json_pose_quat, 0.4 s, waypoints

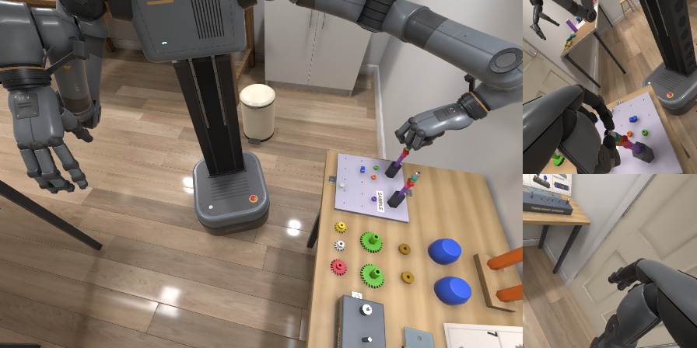R 459 -244 278, 0 0 -100, 100 0 0, 96, tips 17 -13 122, 29 106 124, 6 107 125, -18 107 121. L 478 509 149, 1 -1 -100, 16 99 -1, 1, tips 17 -34 107, 25 -57 109, 6 -45 63, -14 -43 56. Base. Camera 826 41 639, -57 11 -81, 21 98 -2
{"right": {"position": [0.459, -0.244, 0.278], "rotation": [0.000, 0.707, 0.707, 0.000], "gripper": 0.096, "thumb": [0.017, -0.013, 0.122], "index": [0.029, 0.106, 0.124], "middle": [0.006, 0.107, 0.125], "ring": [-0.018, 0.107, 0.121]}, "left": {"position": [0.478, 0.509, 0.149], "rotation": [0.004, 0.078, 0.997, -0.006], "gripper": 0.001, "thumb": [0.017, -0.034, 0.107], "index": [0.025, -0.057, 0.109], "middle": [0.006, -0.045, 0.063], "ring": [-0.014, -0.043, 0.056]}, "base": [0.000, 0.000, 0.000]}

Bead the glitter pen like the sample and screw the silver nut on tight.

{"left": {"position": [0.477, 0.511, 0.149], "rotation": [-0.001, 0.177, 0.984, 0.002], "gripper": 0.000, "thumb": [0.019, -0.039, 0.105], "index": [0.025, -0.051, 0.106], "ring": [-0.013, -0.043, 0.056]}}
